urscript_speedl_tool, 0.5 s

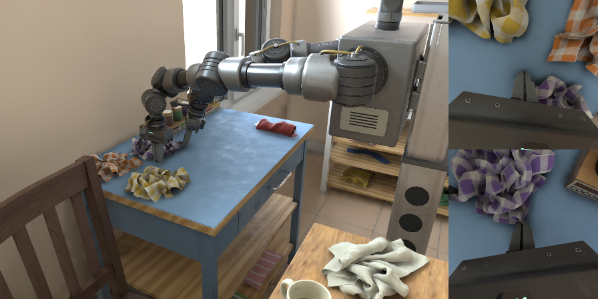R -153 610 1357, -34 94 0, -10 -4 99, 2. L -236 612 1227, -1 100 0, -87 -1 49, 2. Base. Camera 1385, 0 43 90, 100 1 0

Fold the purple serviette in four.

speedl(in_tool([-0.029, 0.039, -0.109, -0.11, -0.03, -0.44]), a=5) # right
rq_move(255) # right
speedl(in_tool([-0.020, -0.024, -0.098, -0.14, 0.00, 0.00]), a=5) # left
rq_move(255) # left
set_base([0.000, 0.000, 0.000])
